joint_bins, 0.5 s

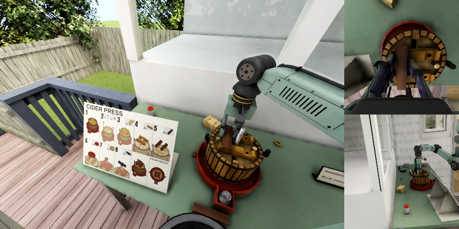R joints 69 110 -72 114 116 -97 50, 631 -49 982, 0 0 -100, 0 -100 0, 33. Torso joints 611. Base. Head 22 40. Camera 235 32 1351, 71 29 -64, 38 -93 0

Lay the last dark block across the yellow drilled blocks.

127 130 132 124 131 124 127 75 128 128 128 128 128 128
